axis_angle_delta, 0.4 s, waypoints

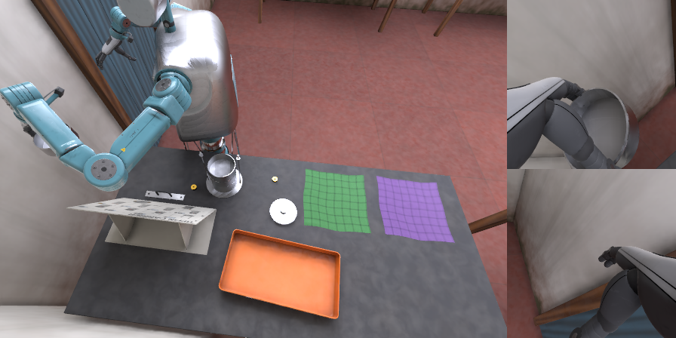R 421 -269 220, 0 -1 -100, 94 35 0, 96, tips 15 -33 110, 21 125 110, 4 127 111. L 477 281 331, -10 2 -99, -94 31 10, 96, tips 16 20 119, 21 -112 121, 4 -108 125. Base. Camera -136 849 965, -7 -51 -86, -99 10 2

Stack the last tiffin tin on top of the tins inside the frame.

right position: -0.1 0.1 0.0; thumb: 0.1 -0.1 0.0; index: 0.0 0.0 0.0; middle: 0.0 -0.1 0.0
left position: 0.0 0.0 0.0; thumb: -0.2 -0.5 0.2; index: 0.0 0.6 0.2; middle: 0.0 0.4 0.1
base: -2.2 -0.4 6.6
